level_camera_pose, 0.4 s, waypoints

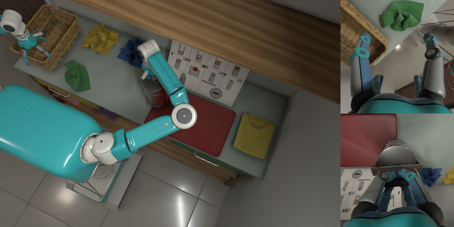R -86 1050 567, 0 100 1, -32 -1 95, 0, tips 0 -4 123, 5 0 123, 0 4 122, -6 0 124. L -651 1055 706, 0 100 -1, 92 0 -40, 126, tips 0 73 123, 73 0 123, 0 -73 123, -73 0 123. Base. Camera 1330, 0 94 34, 100 0 0
R479763392500600501468499595000t500500500i500500500m500500500r500500500 L337764427500600499592500460126t500500500i500500500m500500500r500500500 B500500500

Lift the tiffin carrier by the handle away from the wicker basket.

R489762385501600501468500595000t500535465i457500445m500459448r544500444 L337764426
